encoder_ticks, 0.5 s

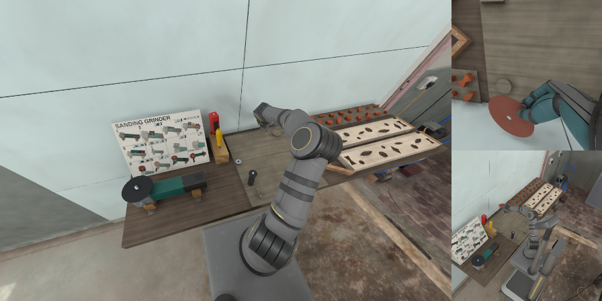R joints 52 40 44 88 113 -41 66, 587 -266 146, 70 -66 -28, -20 19 -96, 0, tips 13 34 104, 18 44 105, 3 43 105. Torso joints 586. Base. Camera 15 137 675, 63 -17 -76, -27 -96 0
2634,2503,2544,3055,3331,1584,2802,0,13,34,104,18,44,105,3,43,105,586,0,0,2048

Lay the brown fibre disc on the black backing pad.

2568,2325,2642,3148,3434,1463,2878,0,14,46,100,17,37,103,3,39,103,586,0,0,2048
